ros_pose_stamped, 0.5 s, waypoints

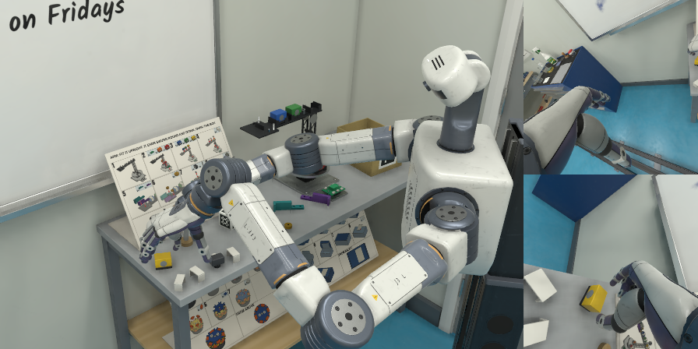R 769 -52 62, 13 -32 -94, 93 37 0, 38, tips 15 11 124, 15 83 126, 6 43 74, -10 40 66, -21 39 59. L 599 310 332, 0 0 -100, -100 0 0, 96, tips 15 12 123, 21 -106 124, 4 -106 125, -13 -107 122, -28 -104 102. Base. Camera 287 1218 1039, 14 -86 -48, -99 -16 1
right_pose: {position: {x: 0.7689, y: -0.0520, z: 0.0621}, orientation: {x: 0.551, y: 0.816, z: -0.099, w: 0.143}}
right_gripper: {position: 0.0376}
right_thumb: {thumb_x: 0.0148, thumb_y: 0.0105, thumb_z: 0.1242}
right_index: {index_x: 0.0145, index_y: 0.0829, index_z: 0.1256}
right_middle: {middle_x: 0.0065, middle_y: 0.0434, middle_z: 0.0743}
right_ring: {ring_x: -0.0098, ring_y: 0.0401, ring_z: 0.0662}
right_little: {little_x: -0.0215, little_y: 0.0390, little_z: 0.0594}
left_pose: {position: {x: 0.5990, y: 0.3096, z: 0.3316}, orientation: {x: 0.707, y: -0.707, z: 0.000, w: 0.000}}
left_gripper: {position: 0.0960}
left_thumb: {thumb_x: 0.0151, thumb_y: 0.0120, thumb_z: 0.1231}
left_index: {index_x: 0.0211, index_y: -0.1056, index_z: 0.1242}
left_middle: {middle_x: 0.0040, middle_y: -0.1062, middle_z: 0.1253}
left_ring: {ring_x: -0.0125, ring_y: -0.1069, ring_z: 0.1215}
left_little: {little_x: -0.0281, little_y: -0.1044, little_z: 0.1022}
base: {forward: 0.0000, left: 0.0000, turn_left: 0.000}

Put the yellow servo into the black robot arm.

right_pose: {position: {x: 0.7699, y: -0.0517, z: 0.0502}, orientation: {x: 0.547, y: 0.819, z: -0.096, w: 0.145}}
right_gripper: {position: 0.0340}
right_thumb: {thumb_x: 0.0153, thumb_y: 0.0150, thumb_z: 0.1242}
right_index: {index_x: 0.0150, index_y: 0.0789, index_z: 0.1256}
right_middle: {middle_x: 0.0057, middle_y: 0.0432, middle_z: 0.0740}
right_ring: {ring_x: -0.0098, ring_y: 0.0402, ring_z: 0.0659}
right_little: {little_x: -0.0214, little_y: 0.0391, little_z: 0.0593}
left_pose: {position: {x: 0.5988, y: 0.3091, z: 0.3317}, orientation: {x: 0.707, y: -0.707, z: 0.000, w: 0.000}}
base: {forward: 0.0001, left: 0.0001, turn_left: 0.000}
